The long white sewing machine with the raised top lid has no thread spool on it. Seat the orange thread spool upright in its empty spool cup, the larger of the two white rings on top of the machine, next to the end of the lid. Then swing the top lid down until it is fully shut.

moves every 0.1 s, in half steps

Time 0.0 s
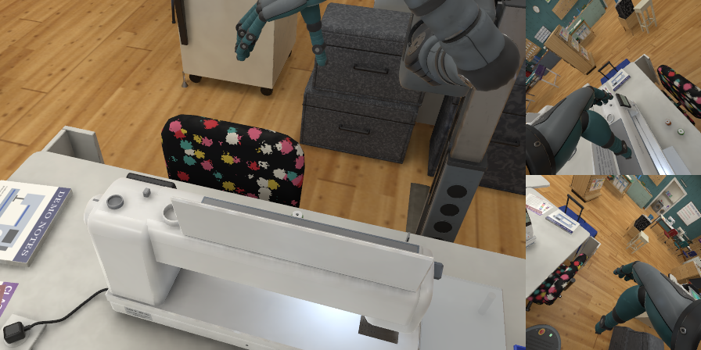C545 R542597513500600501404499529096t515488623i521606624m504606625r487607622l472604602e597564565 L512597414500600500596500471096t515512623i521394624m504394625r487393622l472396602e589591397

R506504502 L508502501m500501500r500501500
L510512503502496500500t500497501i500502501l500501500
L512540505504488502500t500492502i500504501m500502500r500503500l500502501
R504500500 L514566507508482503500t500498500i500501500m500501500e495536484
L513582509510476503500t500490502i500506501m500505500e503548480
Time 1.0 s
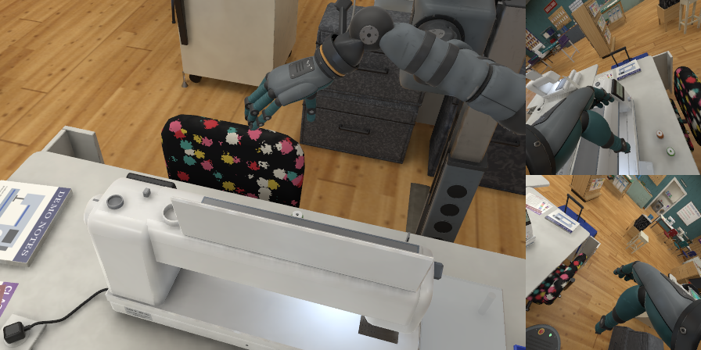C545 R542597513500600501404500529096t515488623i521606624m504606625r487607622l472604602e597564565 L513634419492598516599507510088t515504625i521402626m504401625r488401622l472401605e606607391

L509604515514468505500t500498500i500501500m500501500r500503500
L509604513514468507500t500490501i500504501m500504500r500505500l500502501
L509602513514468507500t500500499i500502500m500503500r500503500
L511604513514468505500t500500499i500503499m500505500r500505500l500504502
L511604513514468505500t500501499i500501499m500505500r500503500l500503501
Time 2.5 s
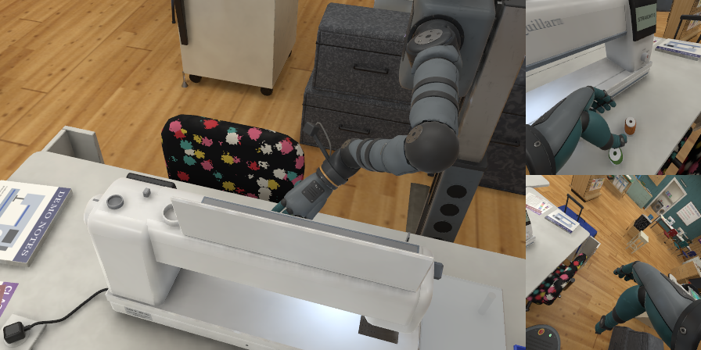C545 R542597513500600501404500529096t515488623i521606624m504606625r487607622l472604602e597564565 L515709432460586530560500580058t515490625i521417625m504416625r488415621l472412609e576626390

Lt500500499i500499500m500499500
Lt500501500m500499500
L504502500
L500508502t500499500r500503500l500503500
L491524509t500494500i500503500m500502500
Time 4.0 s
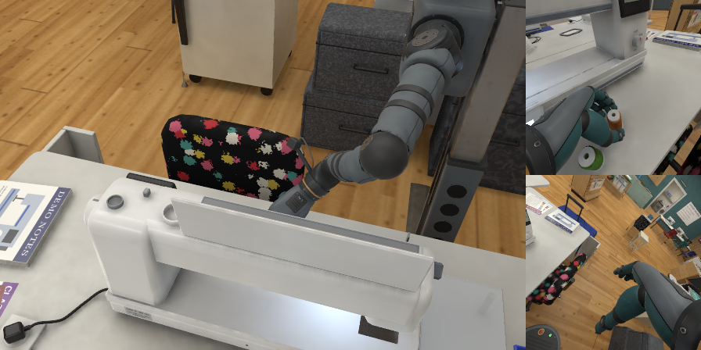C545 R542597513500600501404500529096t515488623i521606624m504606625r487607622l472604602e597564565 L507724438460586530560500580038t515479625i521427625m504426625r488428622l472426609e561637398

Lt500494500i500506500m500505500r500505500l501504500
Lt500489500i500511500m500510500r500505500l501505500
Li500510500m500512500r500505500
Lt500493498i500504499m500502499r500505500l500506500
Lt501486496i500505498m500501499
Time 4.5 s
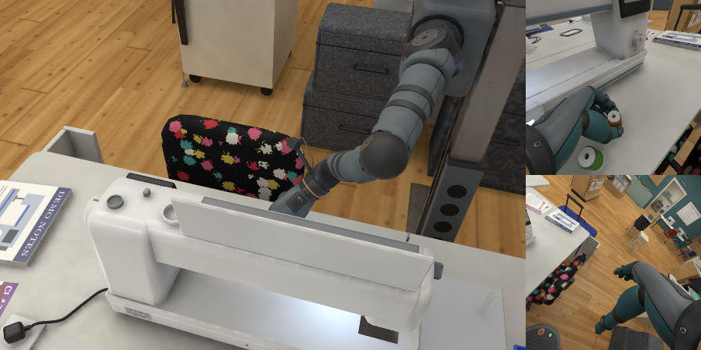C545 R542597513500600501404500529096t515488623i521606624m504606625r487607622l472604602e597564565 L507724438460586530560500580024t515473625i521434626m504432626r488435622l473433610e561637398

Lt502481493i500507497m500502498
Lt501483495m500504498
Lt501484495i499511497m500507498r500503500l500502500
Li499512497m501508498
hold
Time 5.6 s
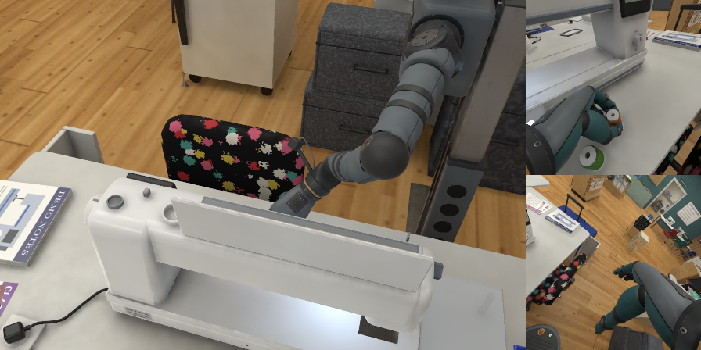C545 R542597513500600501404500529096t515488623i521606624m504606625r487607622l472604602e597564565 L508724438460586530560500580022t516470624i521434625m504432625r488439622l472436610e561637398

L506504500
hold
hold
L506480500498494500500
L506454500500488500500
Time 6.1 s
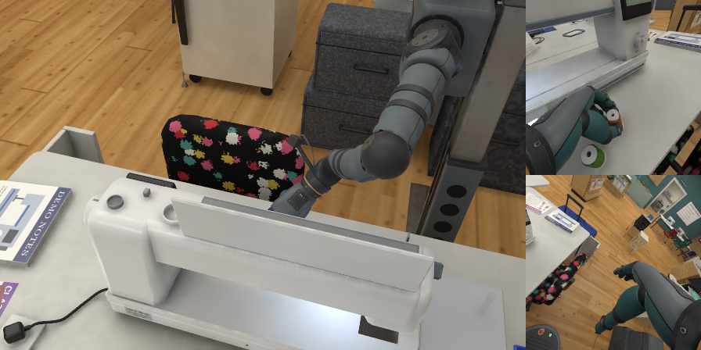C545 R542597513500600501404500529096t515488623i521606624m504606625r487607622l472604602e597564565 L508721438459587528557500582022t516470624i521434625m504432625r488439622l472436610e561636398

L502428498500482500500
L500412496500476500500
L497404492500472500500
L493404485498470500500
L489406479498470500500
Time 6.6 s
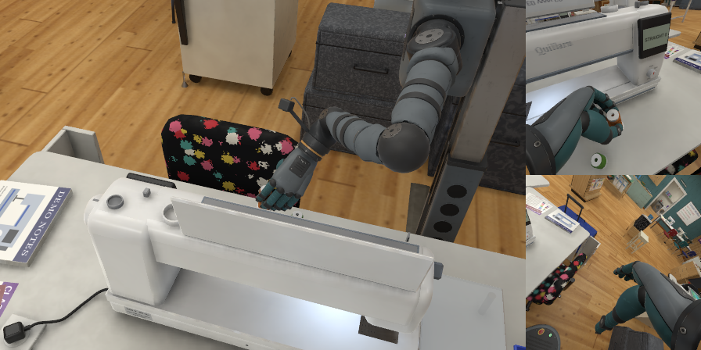C545 R542597513500600501404500529096t515488623i521606624m504606625r487607622l472604602e597564565 L506696435454587517535500594022t516470624i521434625m504432625r488439622l472436610e566629394

L486406475500470500500
L484406475500468500500
L484406473500468502500
L482408473500468502500
L484412473500468500500
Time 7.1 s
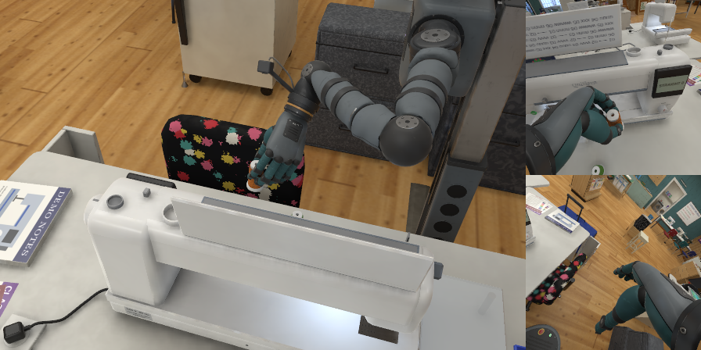C545 R542597513500600501404500529096t515488623i521606624m504606625r487607622l472604602e597564565 L500670427450587503506500600022t516470624i521434625m504432625r488439622l473436610e567625394

L489432479500476500500
L493456485500484500500
Re472512500 L495466488500486500500e454488525
Re472512500 L495468490500488500500e456476525
L493464489498488502500t500485496m500508497e460466525
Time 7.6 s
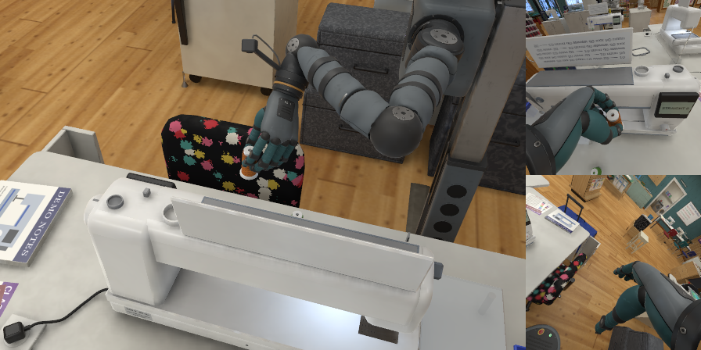C545 R542597513500600501404500529096t515488623i521606624m504606625r487607622l472604602e597564565 L497658422451587495491500600022t516470624i521434625m504432625r488439622l473436610e562622396

L489458479498484502500e460452529
L482448469500478502500e462438531
L477442458500474502500e461434535
L468444444500470502500e457444539
L461452431500468500500e453454543
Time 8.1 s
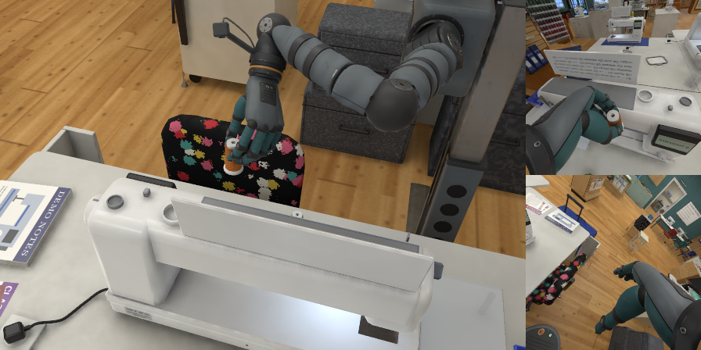C545 R542597513500600501404500529096t515488623i521606624m504606625r487607622l472604602e597564565 L489644410453587484467500595023t515471624i521435625m504432625r488439622l473436610e559611399

L459466427498470500500e447468546
L459482431498474502500e444474548
L468494446500482502500
L481498463498490502500
L495500482498496502500
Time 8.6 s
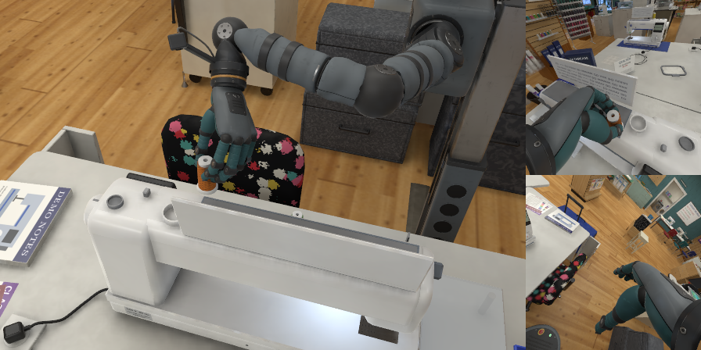C545 R542597513500600501404500529096t515488623i521606624m504606625r487607622l472604602e597564565 L479641395457587475450501587023t515471624i521435625m504432625r488439622l473436610e554608403

hold
L508500501500500500500
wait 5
L508498501
hold
hold
L508500501
hold
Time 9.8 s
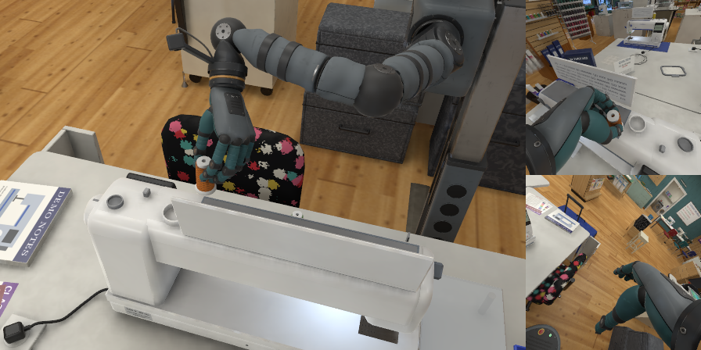C545 R542597513500600501404500529096t515488623i521606624m504606625r487607622l472604602e597564565 L479641395457587475451501587023t515471624i521435625m504432625r488439622l473436610e554608403

L500500496
L485502485
L469502478500500498500
L462504473502500498500
L466508476
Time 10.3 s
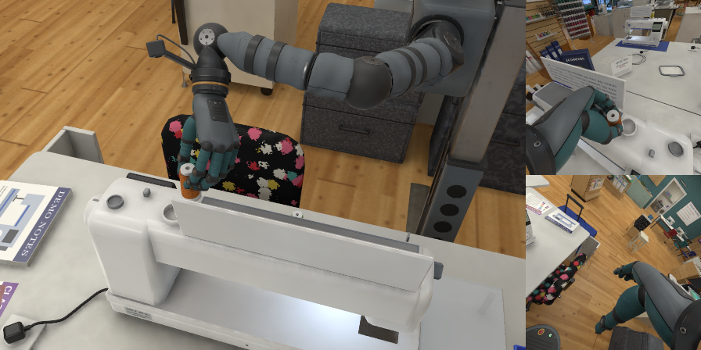C545 R542597513500600501404500529096t515488623i521606624m504606625r487607622l472604602e597564565 L471642391458588476450500587023t515471624i521435625m504432625r488439622l473436610e549606408

L475512480500500500500
L489518487
L502522496
L510522499
L512520501
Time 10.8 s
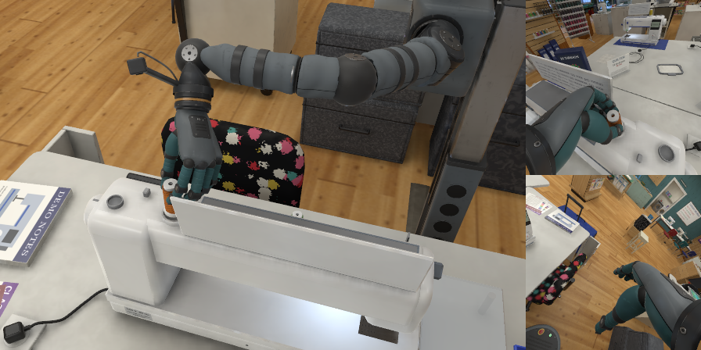C545 R542597513500600501404500529096t515488623i521606624m504606625r487607622l472604602e597564565 L466647387458588476450500587023t515471624i521435625m504432625r488439622l473436610e545608411

L512518503
L512516505
L512512505
hold
hold
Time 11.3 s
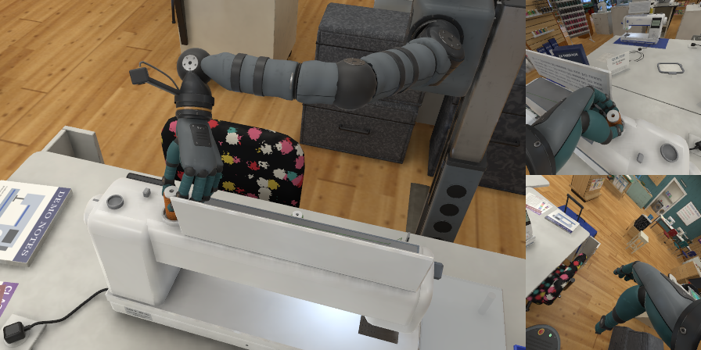C545 R542597513500600501404500529096t515488623i521606624m504606625r487607622l472604602e597564565 L466650387458587476450500587023t515471624i521435625m504433625r488439622l473436610e545609411

hold
hold
Lt500483495i500509498m500506498
L512502505
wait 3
Lt500491498i499505499m500503499
Lt500501500i500501500m500501500
Li500499500m500499500r500499500l500499500
Lt500501500i500498500m500498500r500498500l500498500
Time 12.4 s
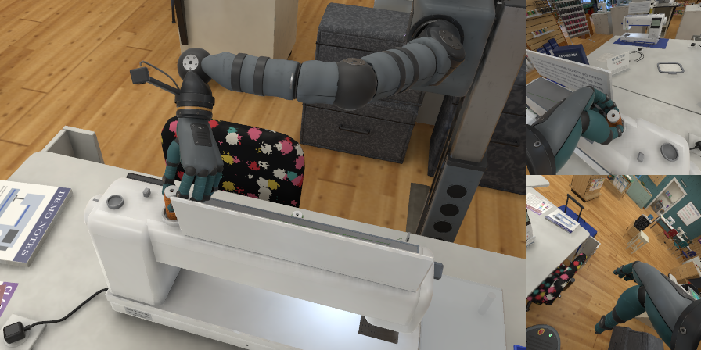C545 R542597513500600501404500529096t515488623i521606624m504606625r487607622l472604602e597564565 L466651387458587476450500587025t515473624i522434626m504431625r488439622l472436610e545609411

Lt500501500i500498500m500498500r500497500l500497500
Lt500503500i500497500m500497500r500496500l500496500
Lt500507500i500493500m500494500r500490500l500490500
Lm500495500r500490500l500490500
L512498503i500497500m500499500
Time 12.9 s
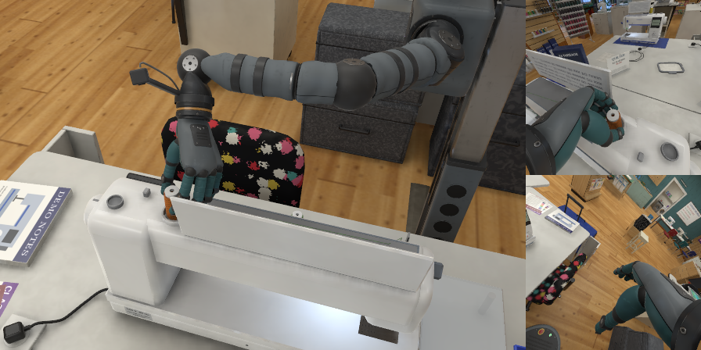C545 R542597513500600501404500529096t515488623i521606624m504606625r487607622l472604602e597564565 L466651387458588476450500587038t515479624i522427626m504425625r488429622l472426610e545609411

hold
L514486505500502498500t500503500i500498500m500499500r500496500l500497500
L516462505498506496500
L520440505494512494500t500504500i499496499m500496500r500496500l500496500e475474538
L526424504493518489500t500505500i499495499m500495500r500496500l500496500
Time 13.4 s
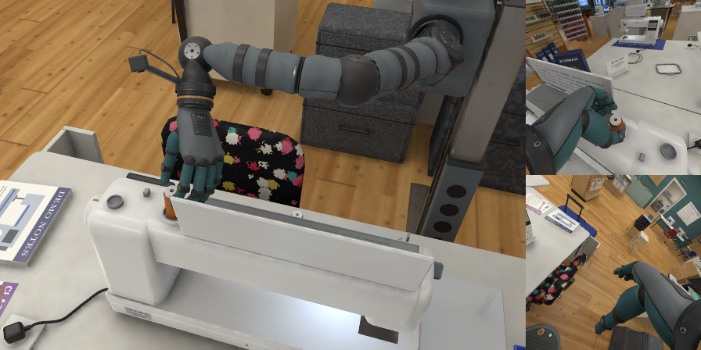C545 R542597513500600501404500529096t515488623i521606624m504606625r487607622l472604602e597564565 L466645388459588477453501588043t515482624i521424626m504424625r488423622l472421610e547606410

L534424496491522487500i500496500
L543444481489526485500t500505500i500495500m500496500r500495500l500496500
L546464467489528483500t500504500m500496500l500496500
L549478463489530481500t500504500i500497500r500496500l500497500
L549486463487530483500t500503500i500497500m500497500r500497500l500497500
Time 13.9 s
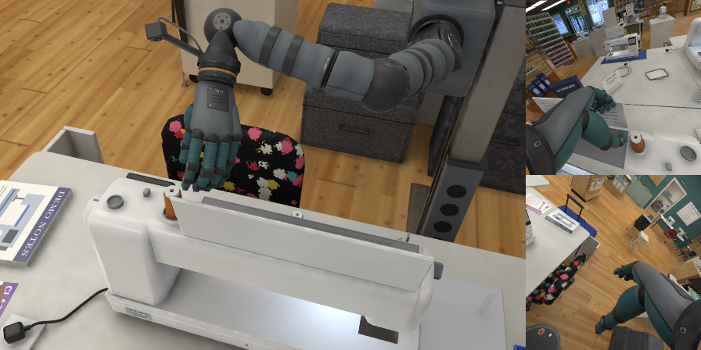C545 R542597513500600501404500529096t515488623i521606624m504606625r487607622l472604602e597564565 L476630382466591478479516597058t515489624i521417625m504417625r488416622l472414610e557606402

L549488463487530483500
L549488463487530481500t500503500i500497500m500497500r500497500l501498499
L547486465487530483500
L547488465489532483500t500503500i500497500m500497500r500497500l500497499
L547490465487532481500l500498500
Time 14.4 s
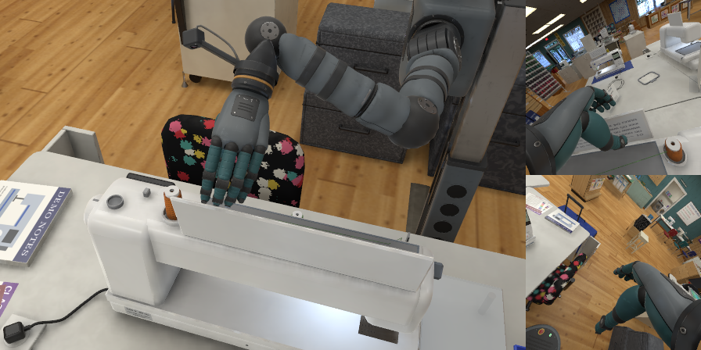C545 R542597513500600501404500529096t515488623i521606624m504606625r487607622l472604602e597564565 L487626372474594476511527596065t515493624i521413625m504413625r488412622l473410609e568617393

L544500469487530483500t500502500i500498500m500498500r500498500l500498500
L540514477487530483500
L531534486489528483500
L520554499491524485500
L511562509493520489500
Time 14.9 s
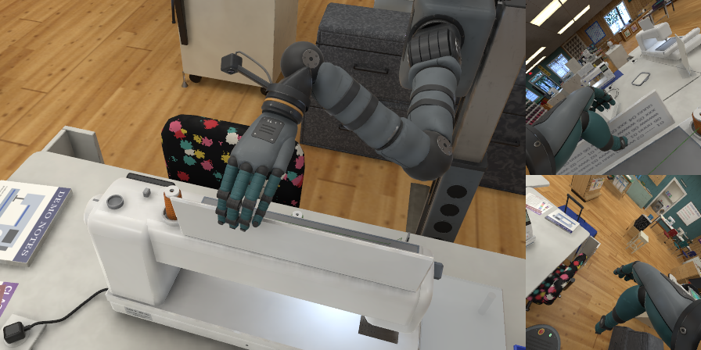C545 R542597513500600501404500529096t515488623i521606624m504606625r487607622l472604602e597564565 L495633366481594472539533586069t515495624i521411625m504411625r488410622l473409608e576632391

L507554511495516492500
L507536511496510496500
hold
hold
L504500502
hold
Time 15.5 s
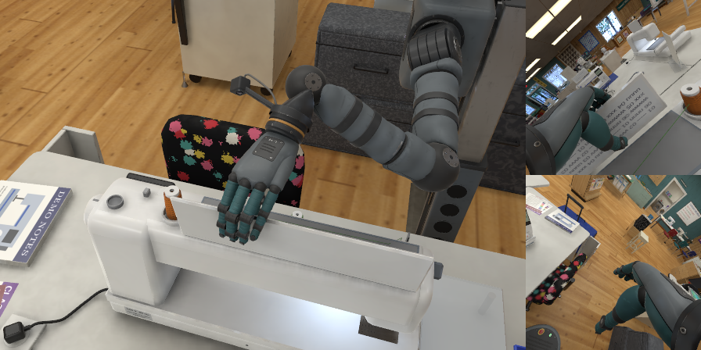C545 R542597513500600501404500529096t515488623i521606624m504606625r487607622l472604602e597564565 L496641367483594470547534582069t515495624i521411625m504411625r488410622l473409608e579637391

L507498511
L514492527500500498500
L519490539
L519492545
L519496547
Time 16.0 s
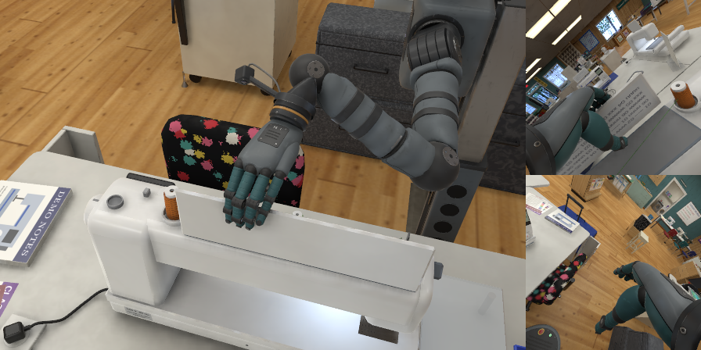C545 R542597513500600501404500529096t515488623i521606624m504606625r487607622l472604602e597564565 L498639375484594470546534582069t515495624i521411625m504411625r488410622l473409608e579636391

L519502549
L520510552
L520516554
L520522552
L519530545
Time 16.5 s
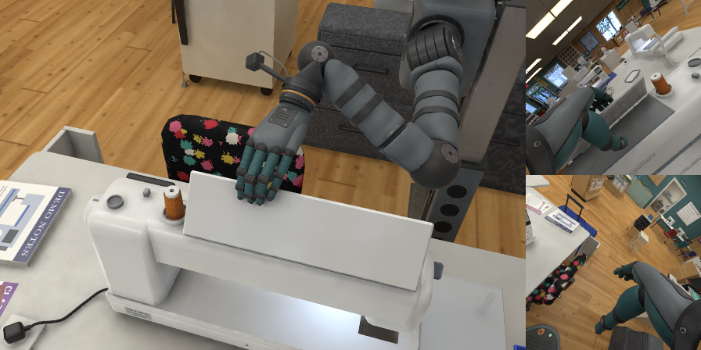C545 R542597513500600501404500529096t515488623i521606624m504606625r487607622l472604602e597564565 L502643388483594470546534582069t515495624i521410625m504411625r488410622l473409608e579635391

L517534539
L516538535e478460498
L514540529e478458498
L512538523e472462502
L509534515e470464502
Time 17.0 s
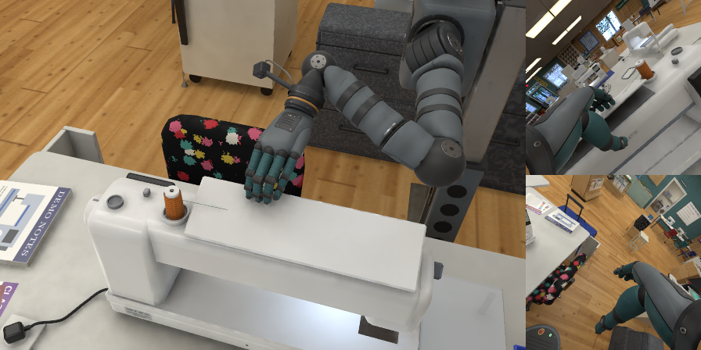C545 R542597513500600501404500529096t515488623i521606624m504606625r487607622l472604602e597564565 L505653397483594470546534582069t515495624i521410625m504411625r488410622l473409608e581633390

L507530511
L507524509
L506518504
L506514502
L506510500
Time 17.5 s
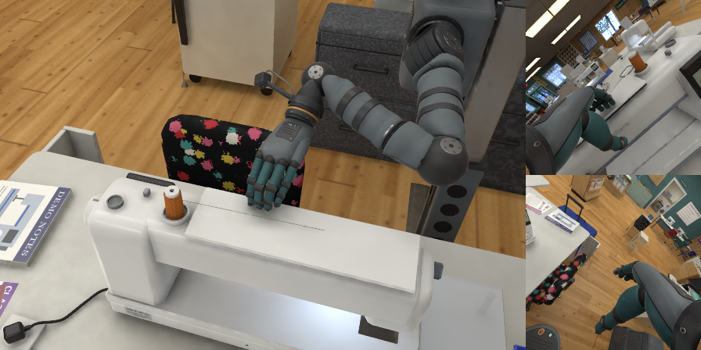C545 R542597513500600501404500529096t515488623i521606624m504606625r487607622l472604602e597564565 L506659399484594470547534582069t515495624i521411625m504411625r488410622l473409608e581632390

L506508500
L506506500
L504506498
L504506498
L506506500
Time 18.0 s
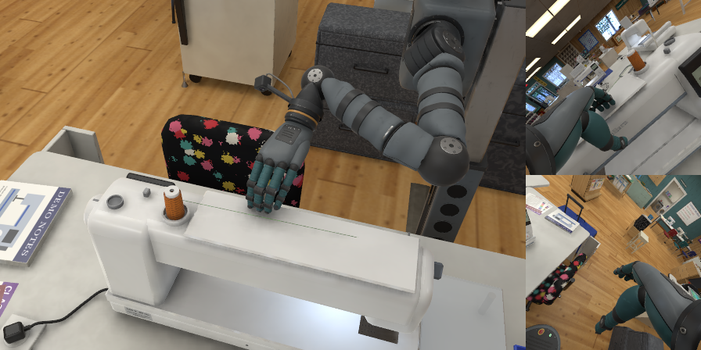C545 R542597513500600501404500529096t515488623i521606624m504606625r487607622l472604602e597564565 L505661399483594470547534582069t515495624i521411625m504411625r488410622l473409608e582632390

hold
hold
Lm501501501
hold
L506492498t500503500i500498500m501499501r500497500l500498499
L504472500498502502500m500498500
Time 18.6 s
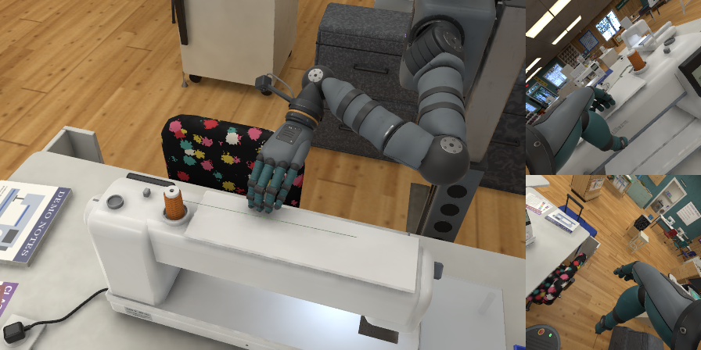C545 R542597513500600501404500529096t515488623i521606624m504606625r487607622l472604602e597564565 L506660399483594470547534582071t515496624i521410625m504410626r488410622l473408608e582632390

L506446502496508504500t500505500i500495500m500495500r500495500l500496498
L507426509494518506500t500505500i500495500m500495500r500496500
L511424509494524506500t500505500i500495500m500496500r500496500
L512436507494528506500t500504500i500496500m500496500r500496500l500498500
L508454505494526506500t500504500i500496500m500496500r500496500l500498499
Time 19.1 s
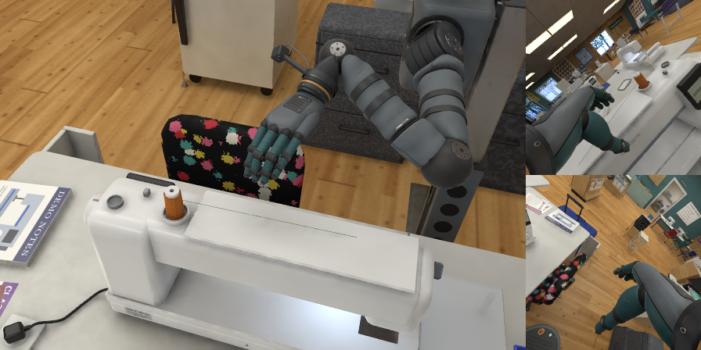C545 R542597513500600501404500529096t515488623i521606624m504606625r487607622l472604602e597564565 L506643401474591468558541570085t515503624i521403625m504403626r488403622l472404606e584634389

L506472504496518504500i500498500l500498499
L506486502498510502500l500498499
L506494502l500499500
hold
L504498500l500499500
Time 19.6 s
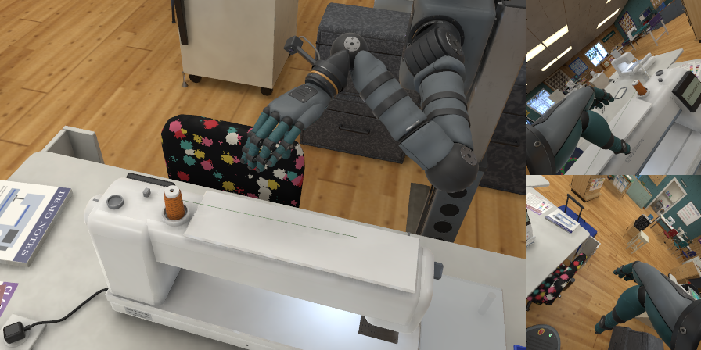C545 R542597513500600501404500529096t515488623i521606624m504606625r487607622l472604602e597564565 L506639401469590468563544564090t515506624i521401625m504401626r488400622l472401605e586636389

hold
hold
hold
hold
hold
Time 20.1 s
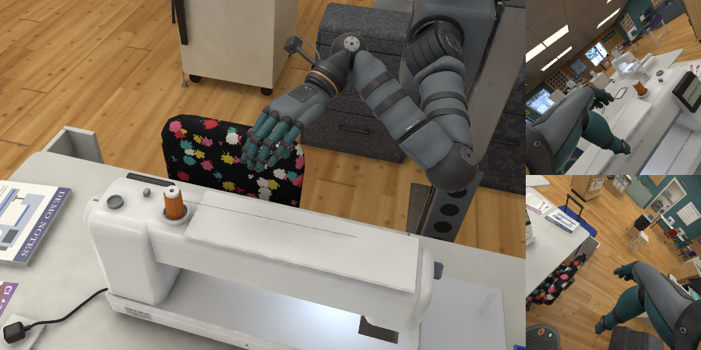C545 R542597513500600501404500529096t515488623i521606624m504606625r487607622l472604602e597564565 L506639401469590468563544564090t515506624i521401625m504401626r488400622l472401605e586636389

hold
hold
hold
hold
hold
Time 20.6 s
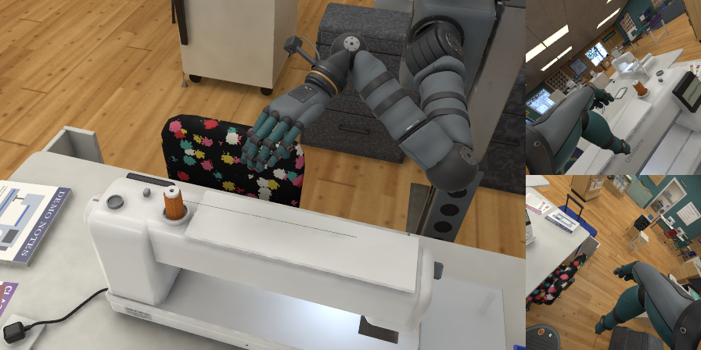C545 R542597513500600501404500529096t515488623i521606624m504606625r487607622l472604602e597564565 L506639401469590468563544564090t515506624i521401625m504401626r488400622l472401605e586636389

done
